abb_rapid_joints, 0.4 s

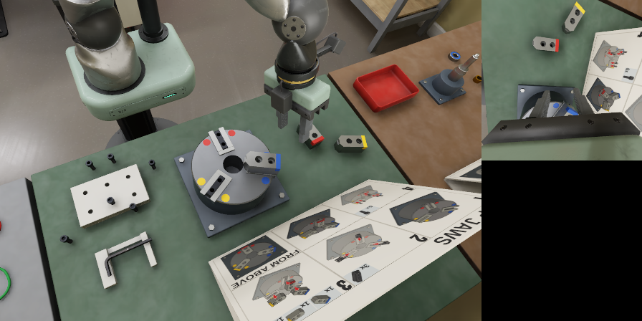R joints -16 14 21 105 -14 48 -60, 482 274 142, 27 8 -96, 93 23 28, 46. Torso joints 430. Base. Camera 692 3 618, -36 27 -89, 45 89 9
MoveAbsJ [-16.1,14.1,20.8,104.5,-14.3,47.6,-59.9], vmax, fine, tool0;
g_MoveTo 45.9;
Set_torso [429.9];
Set_base [0.0,0.0,0.0];

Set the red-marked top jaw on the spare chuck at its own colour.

MoveAbsJ [-18.5,17.2,27.9,107.3,-23.6,41.0,-86.9], vmax, fine, tool0;
Set_base [-0.1,0.1,0.0];
